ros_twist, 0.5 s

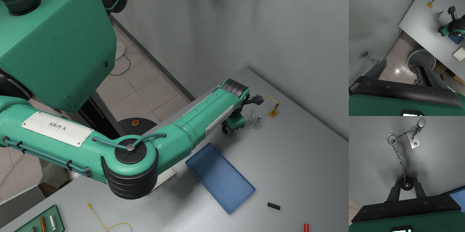R 573 128 18, 1 -1 -100, 76 -65 1, 35. L 402 377 402, 0 0 -100, 0 -100 0, 110. Camera 651 -267 744, -34 42 -84, 88 46 -12

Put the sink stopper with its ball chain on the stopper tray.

right_twist: {linear: {x: 0.026, y: 0.026, z: 0.168}, angular: {x: 0.01, y: 0.00, z: 0.00}}
right_gripper: {position: 0.028}
left_twist: {linear: {x: 0.000, y: 0.000, z: 0.000}, angular: {x: 0.00, y: 0.00, z: 0.00}}
left_gripper: {position: 0.110}
